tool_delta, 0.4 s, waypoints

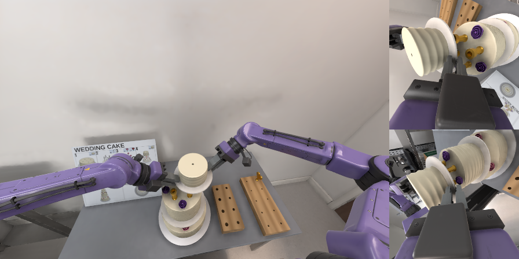R 65 466 319, -71 65 -28, 60 76 23, 13. L -78 464 261, 65 71 26, -66 70 -26, 12. Base. Camera 830, 0 63 77, 100 0 0

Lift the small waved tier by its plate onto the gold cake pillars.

R503468542501499498498 L500535468501498498499 B500500500
